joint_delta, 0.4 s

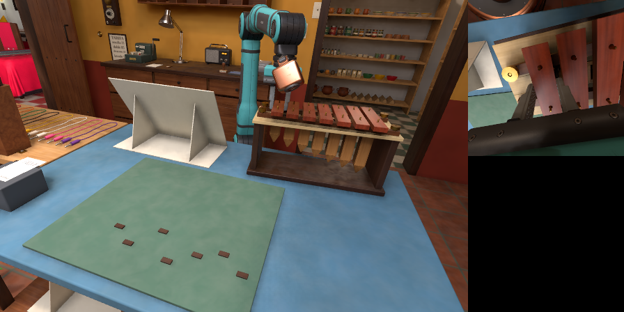R joints -9 -11 106 0 86 20, 534 77 1012, 0 1 -100, 20 98 0, 35. Base. Camera 1351 -55 1248, -88 -1 -47, -3 100 4

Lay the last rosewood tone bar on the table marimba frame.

R500500500500501500499
